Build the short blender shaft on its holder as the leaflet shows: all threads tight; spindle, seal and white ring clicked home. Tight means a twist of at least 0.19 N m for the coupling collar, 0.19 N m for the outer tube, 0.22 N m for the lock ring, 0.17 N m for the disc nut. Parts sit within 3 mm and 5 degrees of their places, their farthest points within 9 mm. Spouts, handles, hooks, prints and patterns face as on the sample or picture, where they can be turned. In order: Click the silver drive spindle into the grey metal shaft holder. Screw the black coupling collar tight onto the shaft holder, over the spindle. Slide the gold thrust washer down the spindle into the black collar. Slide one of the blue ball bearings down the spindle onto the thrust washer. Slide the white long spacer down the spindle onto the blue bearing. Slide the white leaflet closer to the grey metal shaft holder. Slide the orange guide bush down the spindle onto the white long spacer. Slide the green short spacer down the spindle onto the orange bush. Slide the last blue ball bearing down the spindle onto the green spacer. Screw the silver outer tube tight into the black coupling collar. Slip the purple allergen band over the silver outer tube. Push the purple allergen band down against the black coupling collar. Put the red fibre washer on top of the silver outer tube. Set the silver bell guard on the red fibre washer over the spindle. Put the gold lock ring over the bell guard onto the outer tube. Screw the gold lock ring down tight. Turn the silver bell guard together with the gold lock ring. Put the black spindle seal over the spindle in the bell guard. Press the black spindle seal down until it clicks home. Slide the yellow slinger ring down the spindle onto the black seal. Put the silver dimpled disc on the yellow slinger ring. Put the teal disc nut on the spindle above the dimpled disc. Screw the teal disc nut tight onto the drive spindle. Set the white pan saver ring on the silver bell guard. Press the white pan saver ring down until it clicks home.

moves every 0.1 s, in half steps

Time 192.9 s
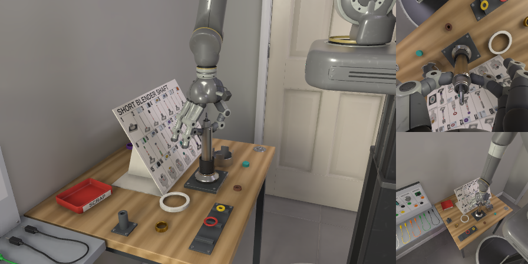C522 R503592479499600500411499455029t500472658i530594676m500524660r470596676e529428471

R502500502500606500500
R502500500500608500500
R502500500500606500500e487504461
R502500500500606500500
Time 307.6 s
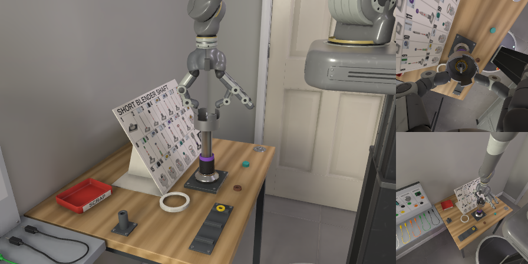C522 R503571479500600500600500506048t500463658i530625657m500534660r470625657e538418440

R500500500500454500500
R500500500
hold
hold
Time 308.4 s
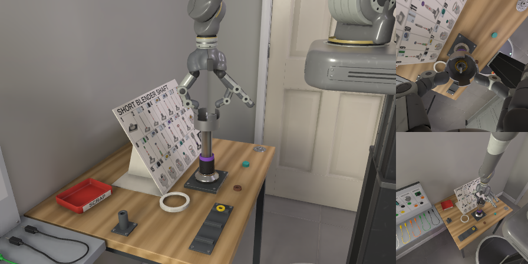C522 R503571479500600500600500510048t500463658i530625657m500534660r470625657e538418441

R500504498500548500500
R500504498500556500500
R500506498500558500500
R500514500500544500500
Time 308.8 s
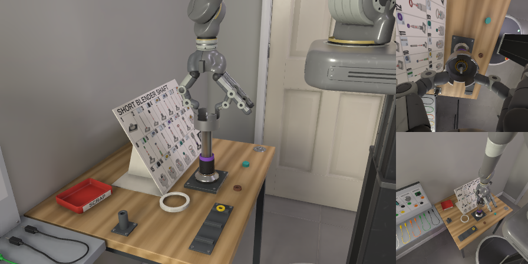C522 R503573478500600500595500469048t500463658i530625657m500534660r470625657e536420437

R500524500500526500500
R500530500
R500526500
R502514500
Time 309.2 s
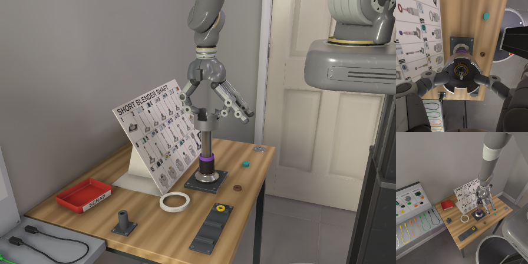C522 R503579478500600500592500462048t500463658i530625657m500534660r470625657e532424438

hold
hold
R500500500498510500500
R498500500500518500500
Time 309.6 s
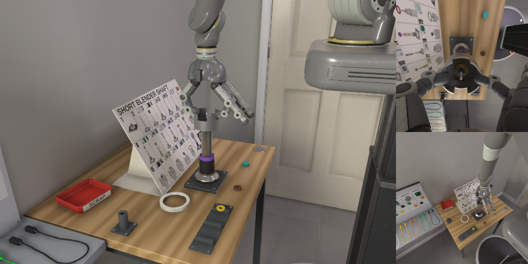C522 R503579478500600500590500457048t500463658i530625657m500534660r470625657e531424438

R500500502500526500500
R500500500500534500500
R500500500500536500500
R500500500500536500500
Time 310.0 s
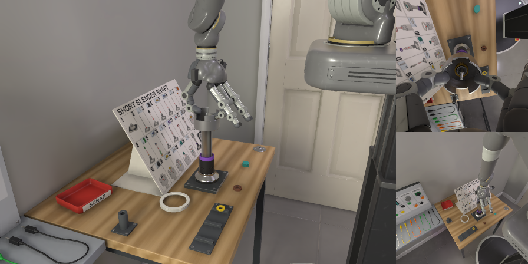C522 R503579478500600500577500436048t500463658i530625657m500534660r470625657e531425436

R500500500500536500500
R500500500500534500500
R500500500500528500500
R500500500500520500500
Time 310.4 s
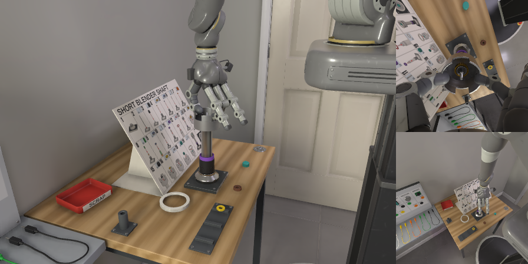C522 R503579478500600500559500419048t500463658i530625657m500534660r470625657e530426434

R500500500500510500500
hold
R502500500500500500500
hold
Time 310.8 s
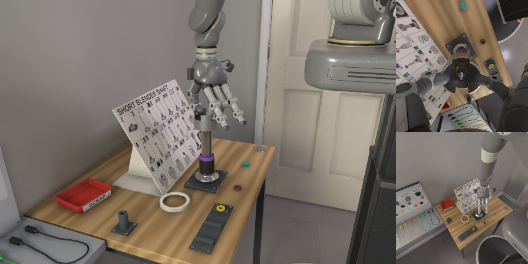C522 R503579478500600500557500418048t500463658i530625657m500534660r470625657e530426433

R500500500
hold
R500500500500510500500
R500500500500526500500
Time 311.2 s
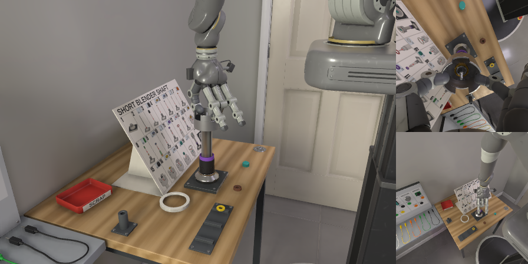C522 R503579478500600500552500415048t500463658i530625657m500534660r470625657e530426433

R500500500500544500500
R500500500500560500500
R500500500500562500500
R500500500500552500500
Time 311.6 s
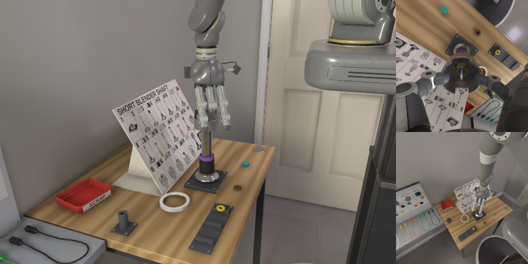C522 R503579478500600500512500401048t500463658i530625657m500534660r470625657e530427430

R500500500500534500500
R500500502500514500500
hold
R500500500
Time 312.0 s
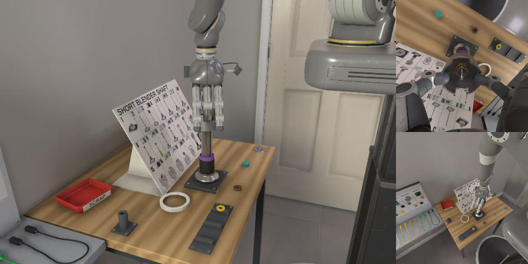C522 R503579478500600500501500400048t500463658i530625657m500534660r470625657e529428428

hold
hold
R500500500500494500500
R500500500500486500500
R500500500500484500500
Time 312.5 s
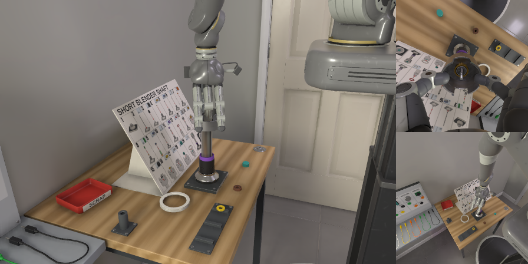C522 R503579478500600500506500400048t500463658i530625657m500534660r470625657e529428429

R500500502500486500500
R500500502500492500500
hold
hold
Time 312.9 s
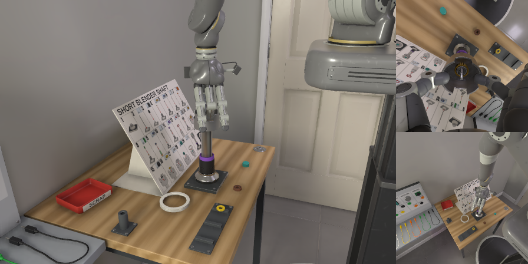C522 R503579478500600500513500401048t500463658i530625657m500534660r470625657e529428429

hold
R500498500t500498504m500505507
R500488500t500491515m500509517
R502478500t500477519m500522518
R502470498500496500500t500479514m500526514
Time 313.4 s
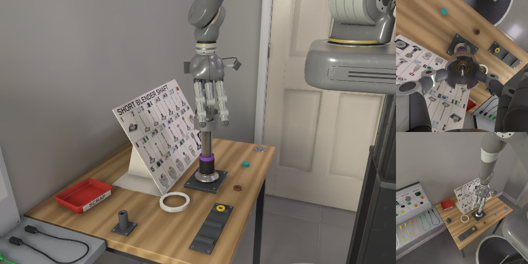C522 R503575479500600500513500401056t500458669i530625657m500537673r470625657e532426429

R504470496500490500500t500480508m500530508
R506478495500474500500t500494501m500517502
R510488499500456500500t500501499m500500499
R516496501500438500500t500503498m500493498
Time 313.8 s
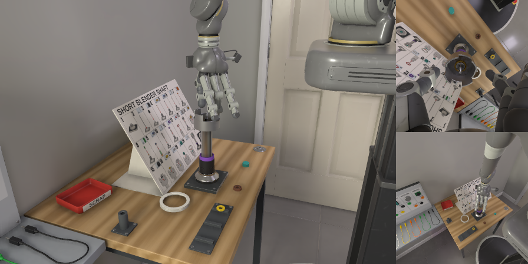C522 R505571478499600500538500408098t500441677i530625657m500562680r470625657e537422429

R518498498500426500500m500493498
R520496496500420500500
R522496496500418500500
R522498496500418500500
